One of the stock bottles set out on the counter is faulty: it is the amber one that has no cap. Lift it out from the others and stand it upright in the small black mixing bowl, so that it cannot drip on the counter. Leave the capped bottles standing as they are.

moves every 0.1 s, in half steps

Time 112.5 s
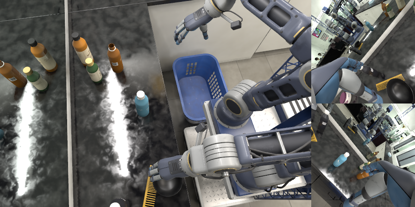C567 R531654376500600500401500483081t513490603i518589604m503590605r489590602e604615319 L509669270500600500598500517080t513510603i518411604m503411605r489410602e615612278

R502498501 L502498501
R494504506497502501500 L503498499
R479512513494504501500 L502496497
R457522524490506501500 L503492492
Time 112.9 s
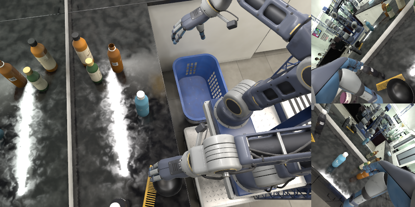C567 R528656378500600497401499485081t513490603i518589604m503590605r489590602e603614321 L509669269500600500599500517080t513510603i518411604m503411605r489410602e615612278

R435532536484508502500 L503488488
R422538545479512503500 L506486484
R421540546476516503500 L506482480
R421540546473516504500 L507480476
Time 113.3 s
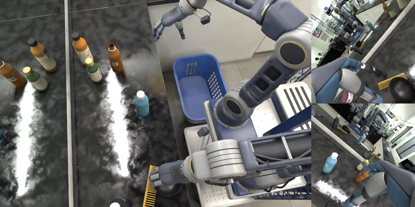C567 R511665386498598481400497495081t513490603i518589604m503590605r489590602e591610336 L510666265500600500599500517080t513510603i518411604m503411605r489410602e616612277

R421540546471516504500 L506478473
R421540546471518504500 L506476473
R423540547471518504500 L507476471
R424540546471518504500 L508474469
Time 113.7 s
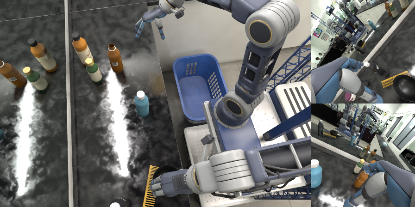C567 R493674396492591460401495509081t513490603i518589604m503590605r489590602e575612354 L511661259500600500599500517080t513510603i518411604m503411605r489410602e616612277

R425540544471518504500 L507474471
R424540543471518504500 L505476470
R422542545471518504500 L507478471
R421542546473518504500 L508478474
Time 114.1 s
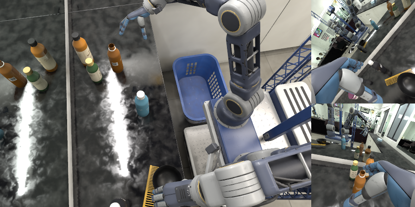C567 R475683405483580442403496523081t513490603i518589604m503590605r489590602e561619369 L512656253500600500599500517080t513510603i518411604m503411605r489410602e616612276

R422542545473516504500 L507478476
R426538542476514503500 L504482479
R431536538482512502500e455554557 L505486482
R447528529486508503500 L504488486
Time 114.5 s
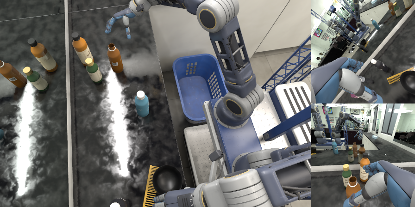C567 R458691413476569432405500533081t513490603i518589604m503590605r489590602e548631383 L512653249500600500599500517080t513510603i518411604m503411605r489410602e616612275

R467518521492506502500 L504490491
R483508511
R495500504499502502500 L504498498
hold
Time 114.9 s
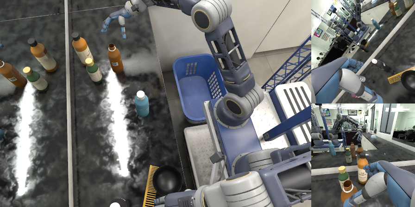C567 R454693415474567430406500535081t513490603i518589604m503590605r489590602e545635387 L513652248500600500599500517080t513510603i518411604m503411605r489410602e615612275

hold
L503498499
hold
hold
R506496499 L506496499
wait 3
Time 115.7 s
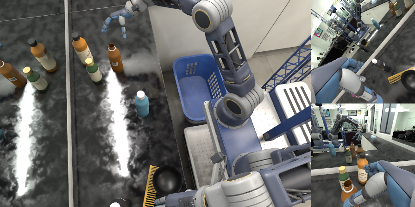C567 R455693415474567430406500535081t513490603i518589604m503590605r489590602e545635387 L513652248500600500598500517080t513510603i518411604m503411605r489410602e616612275

R498514489t500505501i500495501m500495500r500495500
R494536477
R489562466i500494501m500495500r500495500
R487578462t500506500i500495500m500495500r500495500
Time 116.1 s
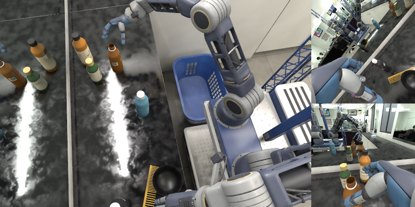C567 R453700411474567430406500535077t513494604i518584605m503585605r490585602e544636387 L513652248500600500598500517080t513510603i518411604m503411605r489410602e616612275

R489580466t500506500i500495500m500495500r500495500
R493574474t500505500i500496500m500495500r500495500
R497554483t500505500i500496500m500495500r500495500
R499534490t500506500i500496500m500495500r500495500
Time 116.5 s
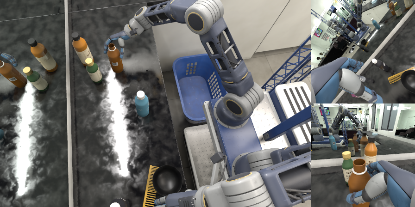C567 R451716405474567430406500535065t513501604i518578605m503579605r490579602e540641389 L513652248500600500599500517080t513510603i518411604m503411605r489410602e616612275

R501514496t500506500i500496500m500495500r500495500
Rt500505500i500496500m500495500r500495500
Rt500505500i500496500m500495500r500495500
Rt499500500i500496500m500495500r500495500
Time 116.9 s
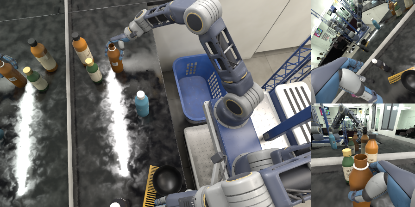C567 R451719404474567430406500535053t513506604i518572605m503573605r490572602e540642390 L513652248500600500598500517080t513510603i518411604m503411605r489410602e616612275

Rt500499500i500495500m500495500r500495500
Ri500495500m500501500r500495500
Ri500495500m500501500r500495500
Ri500500499m500499500r499500500
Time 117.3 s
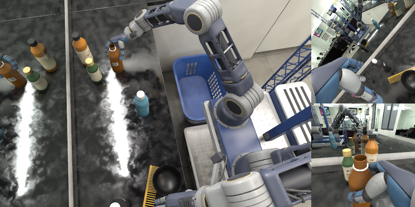C567 R451718404474567430406500535053t513504604i518568605m503572605r490568602e540642390 L513652248500600500598500517080t513510603i518411604m503411605r489410602e616612275

Rt501513500i500495500m500496500r500499500
Rt501524498i500490499m500492499r500497500
Rt502531495i500484498m500491499r501496499
Rm500491498r501495499
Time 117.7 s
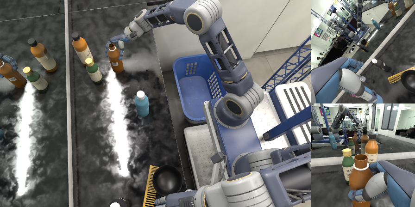C567 R451718404474567430406500535048t513508605i518567605m503570605r489568602e540641390 L513652248500600500598500517080t513510603i518411604m503411605r489410602e616612275

Rt501530494i499483497m500489498
hold
hold
R503480499
R503460499
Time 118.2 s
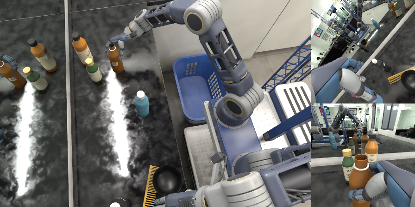C567 R451717404474567430406500535048t513508605i517567605m503570605r490568602e540641389 L513652248500600500598500517080t513510603i518411604m503411605r489410602e616612275

R502430494500498500500
R501410484500494500500
R502408458502490501500
R502424432500488500500
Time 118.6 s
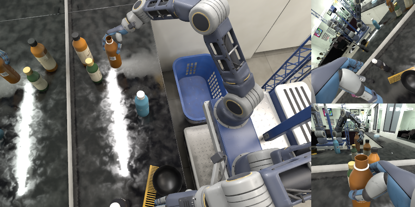C567 R451701400477567429405500531048t513508605i517567605m503570605r490568602e544634383 L513652248500600500598500517080t513510603i518411604m503411605r489410602e616612275

R502448410500484500500
R501472400500482500500
R500488395500482500500
R500494392500482500500
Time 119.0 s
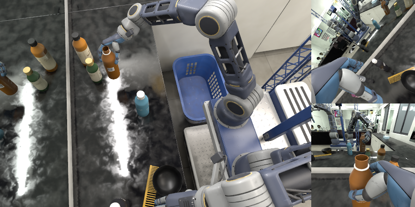C567 R451694378486567427402500519048t513508605i517567605m503570605r490568602e546627374 L513652248500600500599500517080t513510603i518411604m503411605r489410602e616612275

R500496392500480500500
R501496393500478500500
R504496392500478500500
R507496392500478500500
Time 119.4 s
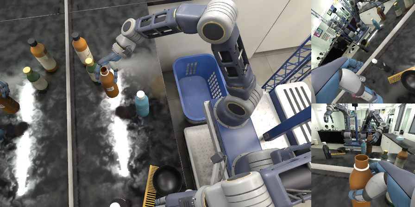C567 R452694355498567426400500503048t513508605i517567605m503570605r490568602e545625367 L513652248500600500598500517080t513510603i518411604m503411605r489410602e616612275

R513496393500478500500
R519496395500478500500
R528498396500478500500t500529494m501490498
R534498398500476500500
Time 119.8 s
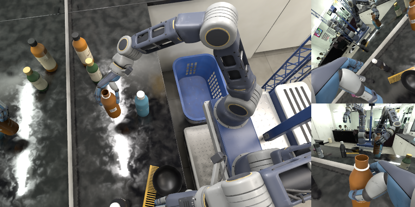C567 R456694331510567427401500486048t512508605i517567605m503570605r490568602e546623361 L513652248500600500598500517080t513510603i518411604m503411605r489410602e616612275

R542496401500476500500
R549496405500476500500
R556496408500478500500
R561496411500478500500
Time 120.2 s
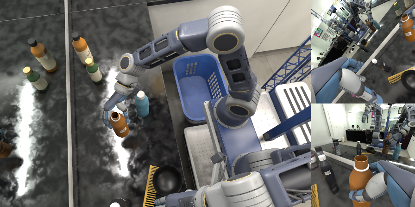C567 R467694310523567430405500469048t511508605i517566605m503570605r490568602e548620355 L513652248500600500598500517080t513510603i518411604m503411605r489410602e616612275

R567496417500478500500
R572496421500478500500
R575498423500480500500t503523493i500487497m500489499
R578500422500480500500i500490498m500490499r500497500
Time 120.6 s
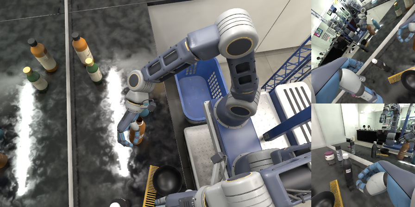C567 R483694293534567434411500454005t513536599i517550602m504559603r490564601e554617349 L513652248500600500598500517080t513510603i518411604m503411605r489410602e616612275

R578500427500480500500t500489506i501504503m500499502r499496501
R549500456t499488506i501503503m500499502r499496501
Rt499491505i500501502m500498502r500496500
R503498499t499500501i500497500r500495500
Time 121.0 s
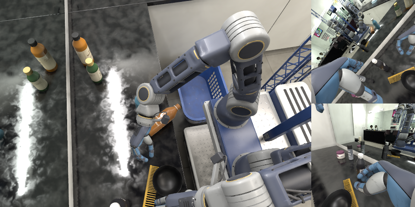C567 R493694283540567437415500447011t513529604i518551605m504554605r489560602e557615345 L513652248500600500599500517080t513510603i518411604m503411605r489410602e616612275

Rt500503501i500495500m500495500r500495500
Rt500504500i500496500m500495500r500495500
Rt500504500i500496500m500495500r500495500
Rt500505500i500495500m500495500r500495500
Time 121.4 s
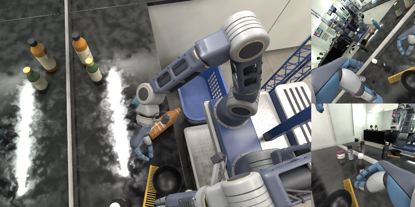C567 R493694283540567437415500447002t513533604i518546605m504548606r490554602e557615345 L513652247500600500598500517080t513510603i518411604m503411605r489410602e616612275

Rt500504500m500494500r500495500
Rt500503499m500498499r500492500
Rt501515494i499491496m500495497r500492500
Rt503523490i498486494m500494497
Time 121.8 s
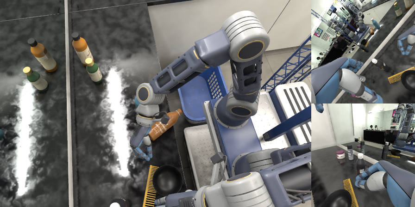C567 R493694283540567437415500447000t512536604i518543606m504543605r489546602e557615345 L513652247500600500598500517080t513510603i518411604m503411605r489410602e616612275

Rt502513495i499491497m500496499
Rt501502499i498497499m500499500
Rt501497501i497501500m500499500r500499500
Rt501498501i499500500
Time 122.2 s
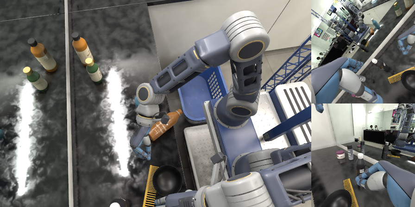C567 R493694283540567437415500447000t510539603i518540605m503543605r489542602e557615345 L513652248500600500598500517080t513510603i518411604m503411605r489410602e616612275

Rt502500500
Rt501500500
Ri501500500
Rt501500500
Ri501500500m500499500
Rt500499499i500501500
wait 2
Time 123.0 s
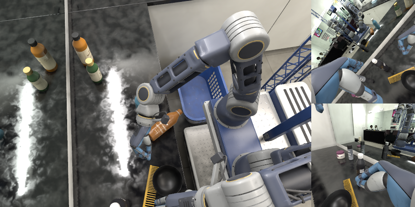C567 R493694283540567437415500447000t510538602i519540605m503543606r489542602e557615345 L513652248500600500598500517080t513510603i518411604m503411605r489410602e616612275

R503500502501498503500t500501500i501501501
R508502513501492510500t500495501i502507502m499505501r499505502
R514506526503484517500t499475504i503524504m498523504r499521504
R517508533504478522500t498458502i502543501m499541502r499539502
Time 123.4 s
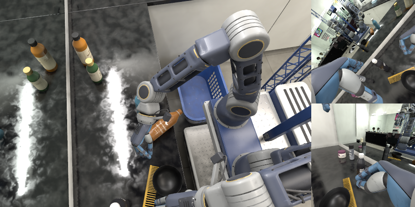C567 R494695286539570440419495442004t510532604i521548607m502549607r489548604e558615346 L513652248500600500599500517080t513510603i518411604m503411605r489410602e616612275

R518510531504474527500t501456498i501541497m500538499r500540498
R516510530506474528500t502470496i498527495m502524497r501527497
R516508527506474528500i497512497m502512497r501514496
R516506527504474527500t501495499
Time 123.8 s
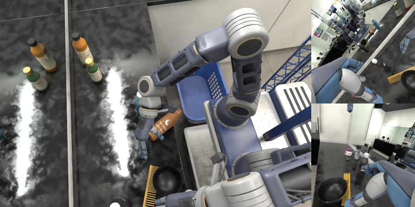C567 R497698292534580450434482427081t511490603i520586605m503587607r489588603e558615348 L513652248500600500598500517080t513510603i518411604m503411605r489410602e616612275

R515508524504474527500t501499500
R515508524506474528500i499501499
R515508524506474528500t501501501i499500500
R514506522504474527500i499500500
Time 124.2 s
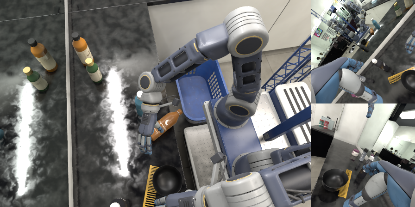C567 R500700298525588459455473415081t512489603i519589604m503590606r489590602e558615349 L513652248500600500599500517080t513510603i518411604m503411605r489410602e616612275

R514508522504474527500
R514508522504476527500
R514508522504476527500
R513508523506474528500
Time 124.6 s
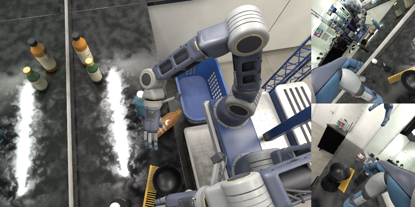C567 R501702302516592464474469409081t512490603i518589604m503590606r489590602e559615350 L513652248500600500598500517080t513510603i518411604m503411605r489410602e616612275

R513508523507474526500
R514508522507474526500
R514508522504474527500
R514510522504474527500
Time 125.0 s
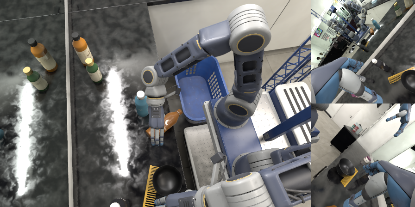C567 R504705308501595470503470405081t512489603i518589604m503590606r489590602e560615350 L513652248500600500598500517080t513510603i518411604m503411605r489410602e616612275

R514512522504474527500
R514510522506476528500
R515510524506476528500
R515512524504474527500
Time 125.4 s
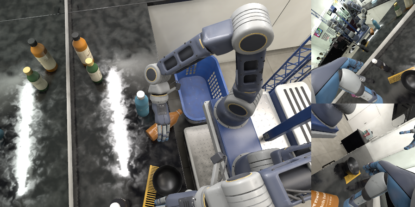C567 R506707313487595472526476406081t512489603i518589604m503590606r489590602e562614351 L513652248500600500598500517080t513510603i518411604m503411605r489410602e616612275

R515516524504474527500
R515516524506474528500
R515516524505476525500
R511512519504482519500
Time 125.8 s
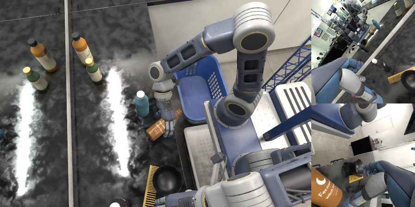C567 R508711318473592471548486413081t512489603i518589604m503590606r489590602e563614351 L513652248500600500598500517080t513510603i518411604m503411605r489410602e616612275

R508508513504488512500
R508506510502492508500
R508506510502492508500
R508508510502492508500e504504529
